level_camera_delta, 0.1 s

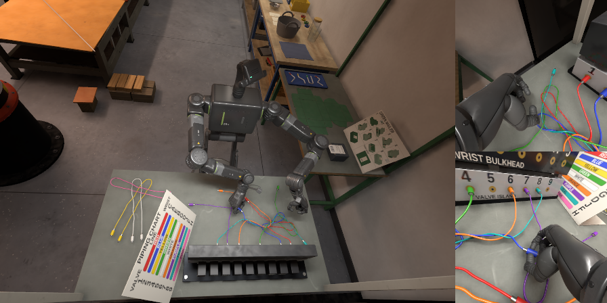R 253 1192 412, 26 93 -25, -69 0 -72, 2, tips 18 34 106, 19 56 108, 7 45 62, -10 43 56, -22 42 51. L 547 1093 383, -19 94 -30, -97 -12 22, 14, tips 17 -27 106, 17 -68 108, 6 -43 74, -10 -40 66, -22 -39 60. Base. Camera 2057, 12 81 57, 99 -15 0

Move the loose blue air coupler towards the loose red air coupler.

R502513504500502500498t502517490i503484490m500500500r500500500l501500500 L500500500t500500500i500500500m500500500r500500500l500500500 B500500500
